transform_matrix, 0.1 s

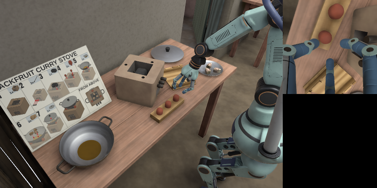R 377 71 115, 29 24 -93, 93 -32 20, 47, tips 0 -32 147, 27 16 147, -27 16 147. Base. Camera 117 963 899, 37 -64 -68, -87 -50 0
matrix: 0.246 0.925 0.289 0.377 0.915 -0.320 0.245 0.071 0.319 0.204 -0.926 0.115; gripper: 0.047; thumb: 0.000 -0.032 0.147; index: 0.027 0.016 0.147; middle: -0.027 0.016 0.147
base: 0.000 0.000 0.000

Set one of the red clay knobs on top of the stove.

matrix: 0.275 0.913 0.301 0.373 0.900 -0.354 0.252 0.068 0.337 0.201 -0.920 0.102; gripper: 0.048; middle: -0.028 0.016 0.147
